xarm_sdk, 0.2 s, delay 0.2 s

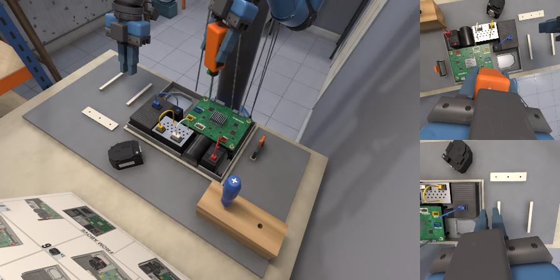R 490 -190 161, 34 0 -94, 0 -100 0, 13. L 425 23 244, 37 -21 -90, -52 -86 -2, 46. Camera 888 158 564, -55 -13 -82, -35 93 9
right.set_servo_cartesian([489.5, -189.9, 161.1, -180.0, -19.9, 0.0])
right.set_gripper_position(114)
left.set_servo_cartesian([424.8, 23.2, 243.6, -179.0, -25.3, -31.5])
left.set_gripper_position(418)

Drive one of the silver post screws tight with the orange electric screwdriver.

right.set_servo_cartesian([491.0, -191.4, 162.3, -180.2, -20.0, 0.1])
left.set_servo_cartesian([420.2, 4.2, 236.3, -179.3, -23.7, -31.9])
left.set_gripper_position(328)
